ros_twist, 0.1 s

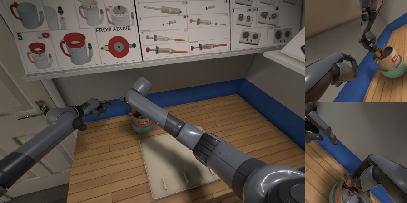R 733 -122 200, 1 1 -100, 100 6 1, 0, tips 17 39 123, 24 53 124, 6 47 122, -13 40 65. L 729 48 207, 31 -31 -90, -62 65 -44, 0, tips 35 -77 94, 30 -110 121, 6 -40 65, -13 -37 60. Base. Camera 146 -27 745, 71 -25 -66, -33 -94 0

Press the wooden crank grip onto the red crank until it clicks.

right_twist: {linear: {x: 0.004, y: -0.002, z: -0.002}, angular: {x: 0.00, y: 0.00, z: 0.00}}
right_gripper: {position: 0.000}
right_thumb: {thumb_x: 0.000, thumb_y: 0.000, thumb_z: 0.000}
right_index: {index_x: 0.000, index_y: 0.000, index_z: 0.000}
right_middle: {middle_x: 0.000, middle_y: 0.000, middle_z: 0.000}
right_ring: {ring_x: 0.000, ring_y: 0.000, ring_z: 0.000}
left_twist: {linear: {x: 0.000, y: 0.000, z: 0.000}, angular: {x: 0.00, y: 0.00, z: 0.00}}
left_gripper: {position: 0.000}
left_thumb: {thumb_x: 0.000, thumb_y: 0.000, thumb_z: 0.000}
left_index: {index_x: 0.000, index_y: 0.000, index_z: 0.000}
left_middle: {middle_x: 0.000, middle_y: 0.000, middle_z: 0.000}
left_ring: {ring_x: 0.000, ring_y: 0.000, ring_z: 0.000}
cmd_vel: {linear: {x: 0.000, y: 0.000}, angular: {z: 0.00}}
